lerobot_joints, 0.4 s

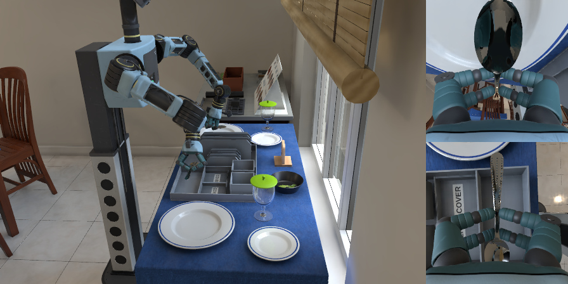R joints 64 17 -115 107 -118 98 104, 269 -121 828, -2 -50 -87, -100 5 0, 3, tips 19 -10 109, 19 10 108, -19 8 107, -19 -8 107. L joints 75 72 -120 103 -89 64 -47, 288 352 817, -35 -9 -93, 25 -97 0, 1, tips 19 9 107, 19 -8 107, -19 -10 108, -19 10 108. Torso joints 782. Base. Camera 523 -1453 1591, -11 90 -42, 99 10 -4
{"right_j1.pos": 64.3, "right_j2.pos": 17.0, "right_j3.pos": -114.9, "right_j4.pos": 106.9, "right_j5.pos": -118.1, "right_j6.pos": 98.1, "right_j7.pos": 104.0, "right_grip.pos": 3, "right_thumb_x.pos": 18.6, "right_thumb_y.pos": -9.6, "right_thumb_z.pos": 108.8, "right_index_x.pos": 18.6, "right_index_y.pos": 10.1, "right_index_z.pos": 108.2, "right_middle_x.pos": -18.6, "right_middle_y.pos": 7.8, "right_middle_z.pos": 106.9, "right_ring_x.pos": -18.6, "right_ring_y.pos": -7.6, "right_ring_z.pos": 106.9, "left_j1.pos": 75.3, "left_j2.pos": 72.0, "left_j3.pos": -119.6, "left_j4.pos": 102.6, "left_j5.pos": -88.8, "left_j6.pos": 63.5, "left_j7.pos": -47.5, "left_grip.pos": 1, "left_thumb_x.pos": 18.6, "left_thumb_y.pos": 8.7, "left_thumb_z.pos": 107.4, "left_index_x.pos": 18.6, "left_index_y.pos": -8.1, "left_index_z.pos": 107.0, "left_middle_x.pos": -18.6, "left_middle_y.pos": -10.3, "left_middle_z.pos": 108.3, "left_ring_x.pos": -18.6, "left_ring_y.pos": 9.8, "left_ring_z.pos": 108.2, "t1.pos": 781.7, "forward.pos": 0.0, "left.pos": 0.0, "turn_left.pos": 0.0}

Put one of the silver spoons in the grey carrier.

{"right_j1.pos": 63.3, "right_j2.pos": 15.2, "right_j3.pos": -116.1, "right_j4.pos": 104.8, "right_j5.pos": -119.7, "right_j6.pos": 96.9, "right_j7.pos": 102.4, "right_grip.pos": 0, "right_thumb_x.pos": 18.6, "right_thumb_y.pos": -6.8, "right_thumb_z.pos": 107.4, "right_index_x.pos": 18.6, "right_index_y.pos": 5.3, "right_index_z.pos": 104.6, "right_middle_x.pos": -18.6, "right_middle_y.pos": 7.3, "right_middle_z.pos": 106.4, "right_ring_x.pos": -18.6, "right_ring_y.pos": -7.0, "right_ring_z.pos": 106.4, "left_j1.pos": 75.3, "left_j2.pos": 72.0, "left_j3.pos": -119.6, "left_j4.pos": 102.6, "left_j5.pos": -88.7, "left_j6.pos": 63.5, "left_j7.pos": -47.5, "left_grip.pos": 0, "left_thumb_x.pos": 18.6, "left_thumb_y.pos": 8.3, "left_thumb_z.pos": 107.2, "left_index_x.pos": 18.6, "left_index_y.pos": -7.5, "left_index_z.pos": 106.4, "left_middle_x.pos": -18.6, "left_middle_y.pos": -6.7, "left_middle_z.pos": 106.2, "left_ring_x.pos": -18.6, "left_ring_y.pos": 6.1, "left_ring_z.pos": 106.0, "t1.pos": 781.7, "forward.pos": 0.0, "left.pos": 0.0, "turn_left.pos": 0.0}
